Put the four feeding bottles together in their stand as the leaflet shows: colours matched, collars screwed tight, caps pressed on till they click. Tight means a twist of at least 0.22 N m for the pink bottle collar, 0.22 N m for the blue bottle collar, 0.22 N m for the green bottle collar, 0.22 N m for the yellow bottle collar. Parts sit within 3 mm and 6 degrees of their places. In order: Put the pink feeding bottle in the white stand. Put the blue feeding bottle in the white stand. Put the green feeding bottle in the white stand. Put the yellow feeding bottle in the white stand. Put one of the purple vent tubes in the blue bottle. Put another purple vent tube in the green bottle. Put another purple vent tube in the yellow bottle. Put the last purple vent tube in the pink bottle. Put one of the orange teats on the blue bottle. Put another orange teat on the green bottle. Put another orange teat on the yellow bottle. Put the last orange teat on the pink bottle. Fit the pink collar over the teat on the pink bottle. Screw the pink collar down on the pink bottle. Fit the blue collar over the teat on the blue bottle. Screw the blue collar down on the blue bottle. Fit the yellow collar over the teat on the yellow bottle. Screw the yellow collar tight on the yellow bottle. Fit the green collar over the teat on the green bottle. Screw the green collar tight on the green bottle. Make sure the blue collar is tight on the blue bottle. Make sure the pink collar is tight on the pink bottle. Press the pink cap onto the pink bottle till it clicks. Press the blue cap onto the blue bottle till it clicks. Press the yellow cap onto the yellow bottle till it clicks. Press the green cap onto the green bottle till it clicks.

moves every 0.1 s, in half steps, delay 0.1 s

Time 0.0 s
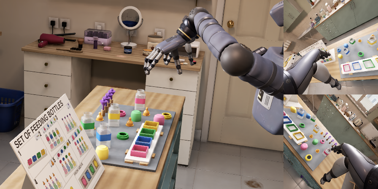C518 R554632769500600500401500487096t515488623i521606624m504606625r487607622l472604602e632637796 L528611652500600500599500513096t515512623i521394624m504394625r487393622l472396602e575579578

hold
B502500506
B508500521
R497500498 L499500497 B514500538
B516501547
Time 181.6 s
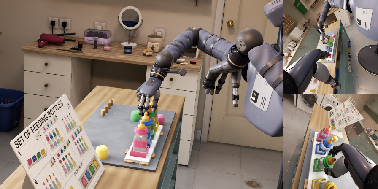C518 R521665688500600499430499429042t515518624i524575625m506576625r490543556l478542551e569605779 L572611589500600500536500407096t515512623i521394624m504394625r487393622l472396602e627607523

R502502501503582499500
R502502501501588498500
R502502501500598500500
R503502499502604501500
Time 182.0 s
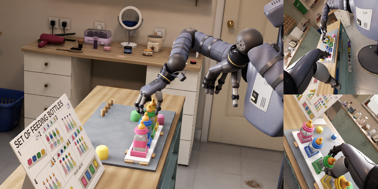C518 R521665688500600499401500485043t515518624i524575625m506576625r490543556l478542551e558604770 L572611589500600500536500407096t515512623i521394624m504394625r487393622l472396602e627607523

R501502498503606499500e419476397
R501502498501608498500
R502500497501608498500e445464397
R501500498502604497500e463436399
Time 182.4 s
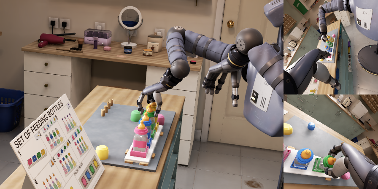C518 R521665688499600498421501561043t515518624i524575625m506576625r490543556l478542551e543598749 L572611589500600500536500407096t515512623i521394624m504394625r487393622l472396602e627607523

R501500498503582499500e480444425
R503500499503556499500e491464451
R502498501501528498500
hold
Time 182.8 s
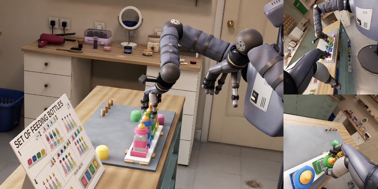C518 R521665688499600500464500593043t515518624i524575625m506576625r490543556l478542551e541590737 L572611589500600500536500407096t515512623i521394624m504394625r487393622l472396602e627607523

hold
R500500500498500499500
Rt501516497i499492499m500492498
R500500500500498500500t500506499i500497499m500497499
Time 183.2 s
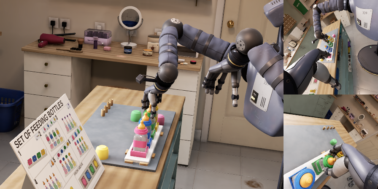C518 R521665688500600500466500594043t515518624i524575625m506576625r490543556l478542551e541590738 L572611589500600500536500407096t515512623i521394624m504394625r487393622l472396602e627607523

R500500500500496500500t500499500i500501500m500501500
R500500500500486500500t500498500i500502500m500502500
R499502502500470500500t500497500i500503500m500503500e507492514
R498502503500440500500t500497500i500504500m500504500
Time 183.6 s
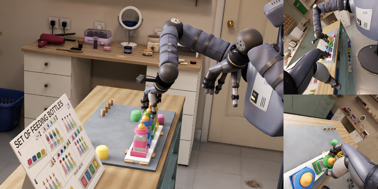C518 R521665688500600500458500591047t515515624i525577625m506578625r490543556l478542551e541589739 L572611589500600500536500407096t515512623i521394624m504394625r487393622l472396602e627607523

R499502502500414500500t500496500r500499502l500499501
R501500503500402500500i499503500r500498506l501498505e538500577
R501500503500398500500t500499500r500499504l500498504
R501500498500398500500r500499503l501499506
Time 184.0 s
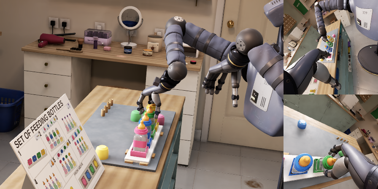C518 R520665688500600500411500546055t515512624i524581625m506581625r490541560l478540554e549590755 L572611589500600500536500407096t515512623i521394624m504394625r487393622l472396602e627607523

R501500498500400500500r500498504e563548601
R500500500497402501500l501499504
R499500502497406501500l500500502
R499498502499414502500r500500502l500500501e556524553
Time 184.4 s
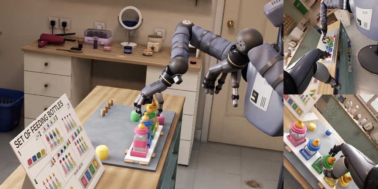C518 R521666688500600500404500473055t515512624i524582625m506581625r490539564l479539559e563599774 L572611589500600500536500407096t515512623i521394624m504394625r487393622l472396602e627607523

R500500500500422500500
R498500499498426499500r500501501
R497500501498428499500
R497498501498432499500e503518507
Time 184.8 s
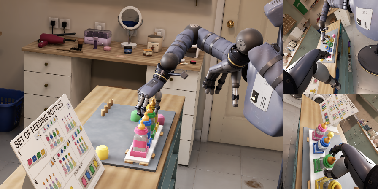C518 R521666688500600501436500423055t515512624i524582625m506581625r490540566l479539560e568601779 L572611589500600500536500407096t515512623i521394624m504394625r487393622l472396602e627607523

R498498499498432499500e491528499
R500502500500426500500e479536489
R500502500500420500500e468534479
R500500500500414500500
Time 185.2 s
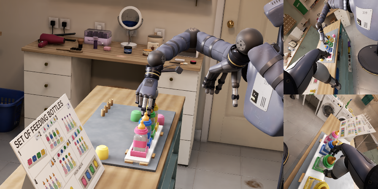C518 R520666688500600500485500401055t515512624i524582625m506581625r490540566l479539560e564608776 L572611589499600500536500407096t515512623i521394624m504394625r487393622l472396602e627607523

R500500500500406500500
R501500498500400500500
R501500498500398500500
R500500500500398500500
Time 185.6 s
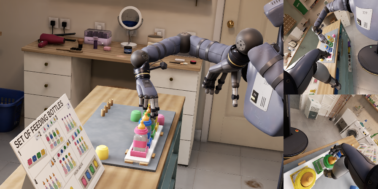C518 R520665688500600500554500416055t515512624i524582625m506581625r490540566l479539560e552610765 L572611589499600500536500407096t515512623i521394624m504394625r487393622l472396602e627607523

R500500500503398499500e443496422
R500500500503398499500e452480423
R500500500502398501500
R499500502503398502500e467490433
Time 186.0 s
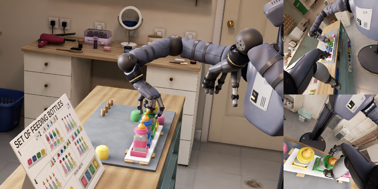C518 R521665688500600499598499478055t515512624i524582625m506581625r490540566l479539560e542609749 L572611589500600500536500407096t515512623i521394624m504394625r487393622l472396602e627607523

R499500502503398502500e476470439
R499498502503398502500e482448440
R499498502503398502500e491438448
R499498502502412501500t500505500i500495500m500495500e497452465
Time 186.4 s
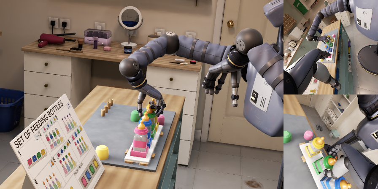C518 R521665688500600499585500553055t515512624i524582625m506581625r490540566l479539560e538600736 L572611589500600500536500407096t515512623i521394624m504394625r487393622l472396602e627607523

R501498503502442501500
R501500503502472501500t500505500i500495500m500495500
R499502502500490500500t500504500i500495500m500495500
R500502500500504500500t500499500m500500501
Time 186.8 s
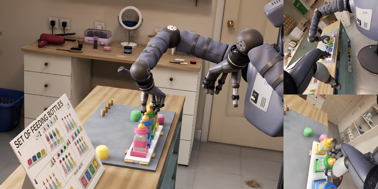C518 R521665688500600500559500580046t515515624i524576625m506577625r490540566l479539560e538597734 L572611589500600500536500407096t515512623i521394624m504394625r487393622l472396602e627607523

R500502500500518500500t500501500i500501500m500499500
R500502500500542500500t501512499i500497500m500495499r500500499l500500499e501502506
R500502500500572500500t502523496i499492499m500490497r500500497l500500497
R500502500500594500500t503530493i498486498m500486496l501500497
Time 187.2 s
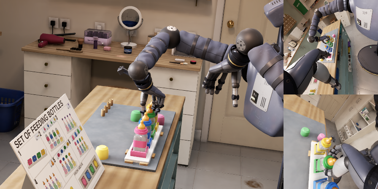C518 R521666688500600500576500565044t515516624i524575625m506576626r490540565l479539559e538598736 L572611589500600500536500407096t515512623i521394624m504394625r487393622l472396602e627607523

R500502500500600500500t503528493m499486495r500500497e515510546
R499502502499600502500t503529492i498485497m499484495r500500497l501501498
R499502502497602501500l500500498e528502564
R502502501497602501500r500500497l500500498
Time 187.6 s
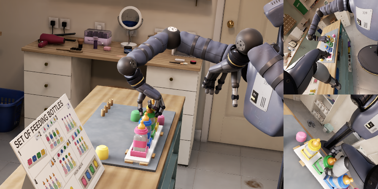C518 R521666688500600500600500494042t515518624i523575625m506575625r491540561l479540555e542600747 L572611589500600500536500407096t515512623i521394624m504394625r487393622l472396602e627607523

R500502500499602502500l500500498
R499502502499602502500r500501497l500501498e549504578
R499502502497600501500
R499502502497600501500e562500574
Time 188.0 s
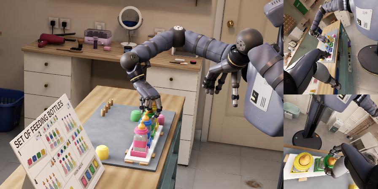C518 R520666688500600501567500426042t515518624i523575625m506575625r491541558l479540553e552601763 L572611589500600500536500407096t515512623i521394624m504394625r487393622l472396602e627607523

R499502502499602502500r499501499l500501498
R500502500499596502500
R500502500499584502500e547494541
R499502502499576502500t502529493r500501499
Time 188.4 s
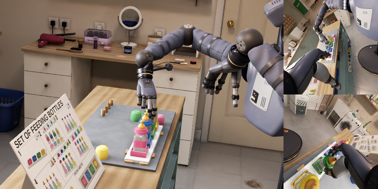C518 R520666688500600500500500400042t515518624i523575625m506575625r490542557l478541551e564600775 L572611589500600500536500407096t515512623i521394624m504394625r487393622l472396602e627607523

R499502502500570500500e530506524
R502502501500568500500e521520519
R500502500502568501500e510526511
R499502502502570501500e501526506
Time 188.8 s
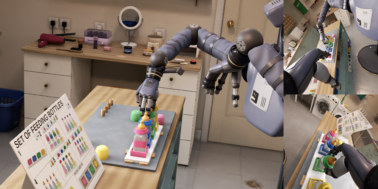C518 R521666688500600500449500414042t515518624i523575625m506575625r490542556l478541551e568603779 L572611589500600500536500407096t515512623i521394624m504394625r487393622l472396602e627607523

R499502502500576500500
R499502502500580500500
R499502502500586500500
R499502502500594500500
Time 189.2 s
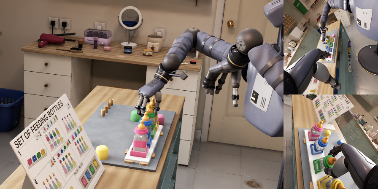C518 R521666688500600500410500456042t515518624i523575625m506575625r490542556l478541551e564604775 L572611589500600500536500407096t515512623i521394624m504394625r487393622l472396602e627607523

R499502502502600501500
R500502500502602501500
R498502499500602500500e428484405
R500502500501602498500
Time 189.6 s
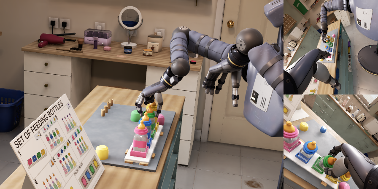C518 R521666688500600499404500529042t515518625i523574625m506575625r490542556l478541551e548601758 L572611589500600500536500407096t515512623i521394624m504394625r487393622l472396602e627607523

R500502500501602498500t501529492m500486496r500501500e450476408
R500502500501598498500e467446409
R501500503503580499500e481448430
R501500503503556499500
